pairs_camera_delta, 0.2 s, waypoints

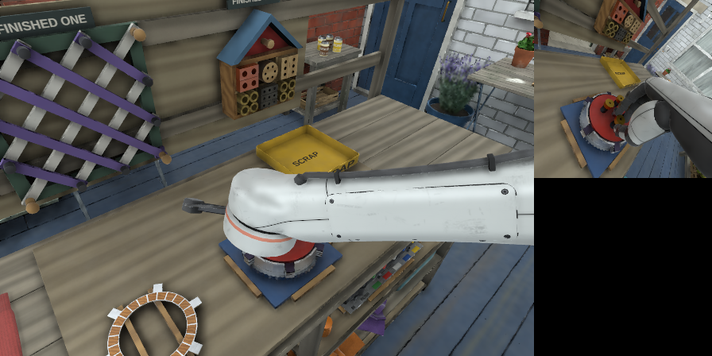R 31 111 645, 3 68 74, 33 -70 63, 15, tips 21 49 176, 34 88 178, 8 83 176, -14 57 90, -30 56 81. Base. Camera 614, 3 -78 -63

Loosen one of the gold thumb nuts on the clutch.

position x=+1 y=-2 z=-2 rotation rx=+0.7 ry=-12.8 rz=-9.7 grip=-15 thumb thumb_x=+3 thumb_y=+24 thumb_z=-8 index index_x=-2 index_y=-15 index_z=-5 middle middle_x=+0 middle_y=-9 middle_z=-4 ring ring_x=+0 ring_y=+0 ring_z=-4 little little_x=+1 little_y=+0 little_z=-3
